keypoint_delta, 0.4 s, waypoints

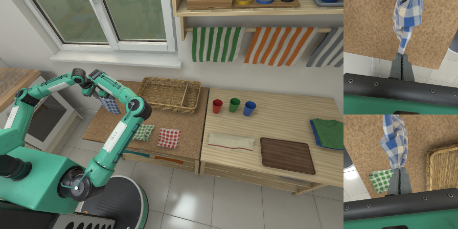R -492 770 733, 1 99 10, 24 -11 96, 2. L -614 771 761, 3 99 10, -25 10 -96, 2. Base. Camera 1038, -9 80 59, 99 11 0

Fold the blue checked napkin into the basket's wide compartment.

R500500500499501496502500505 L500500500499501496502500505 B521444498
